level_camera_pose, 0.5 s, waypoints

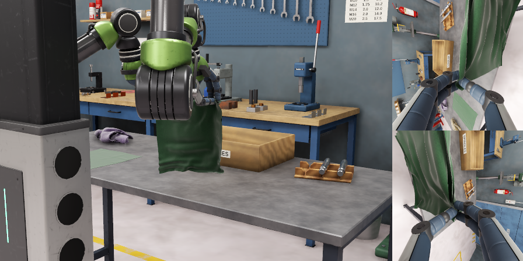R 46 140 1315, 46 64 62, 38 -77 52, 0, tips 0 -9 145, 12 2 147, -12 2 146. L -110 140 1430, 46 64 61, -38 77 -51, 0, tips 0 9 145, 12 0 146, -12 -1 146. Base. Camera 458, 0 17 99, 100 0 0
R511535579546564562538423552000t500500500i500500500m500500500 L472535607546564561462577449000t500500500i500500500m500500500 B500500500

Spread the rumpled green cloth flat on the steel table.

R513536580545565561538424552000t500519490i500483491m500486493 L474536609546564561461576448000t500480490i500515492m500516492 B499500500
